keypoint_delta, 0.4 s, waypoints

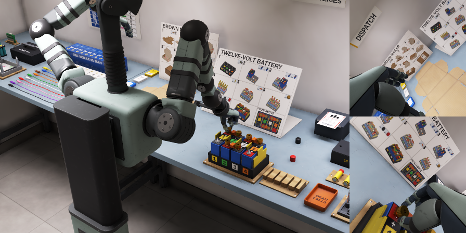R 157 967 1569, 1 100 1, 76 -1 65, 6, tips 6 26 104, 15 52 105, 6 38 52, -8 36 47. L -257 687 1868, 0 100 0, -63 0 -78, 81, tips 13 10 103, 18 -89 104, 3 -89 105, -11 -90 102. Base. Camera 1087, -3 50 87, 100 6 0

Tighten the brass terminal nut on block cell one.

R502500498499500492496501508t499498500i500501500m500500500r500500500 L500500499501500501501500501 B500500500
